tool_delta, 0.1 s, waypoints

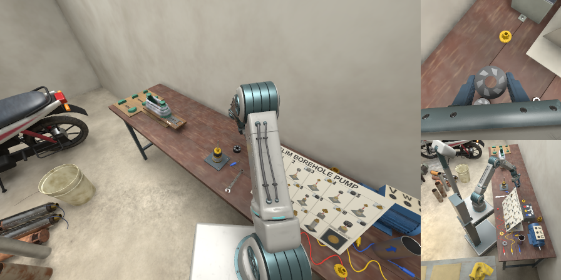R 246 641 617, 52 86 2, 3 1 -100, 51. Base. Camera 794, 0 73 69, 100 0 0

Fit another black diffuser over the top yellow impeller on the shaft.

R464510456503500494492 B500500500
